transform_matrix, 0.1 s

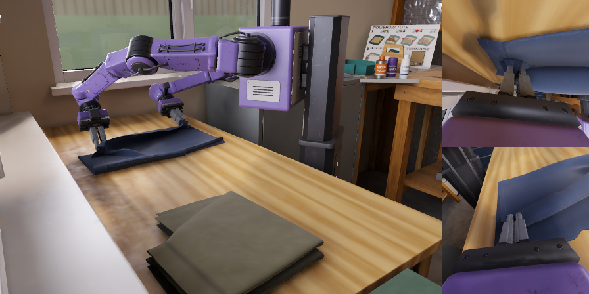R 443 21 825, -78 46 -43, 51 86 0, 6. L 523 381 823, -59 39 -71, -53 -85 -3, 12. Base. Camera -319 1185 1188, 42 -84 -33, -90 -44 -2
right matrix: -0.366 0.505 -0.782 0.443 0.216 0.863 0.456 0.021 0.905 -0.002 -0.425 0.825; gripper: 0.006
left matrix: 0.611 -0.528 -0.590 0.523 -0.357 -0.849 0.390 0.381 -0.707 -0.027 -0.707 0.823; gripper: 0.012
base: 0.000 0.000 0.000

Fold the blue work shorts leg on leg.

right matrix: -0.360 0.505 -0.784 0.441 0.219 0.863 0.456 0.014 0.907 -0.008 -0.421 0.824; gripper: 0.030
left matrix: 0.605 -0.529 -0.595 0.527 -0.359 -0.849 0.389 0.387 -0.710 -0.022 -0.703 0.822; gripper: 0.030
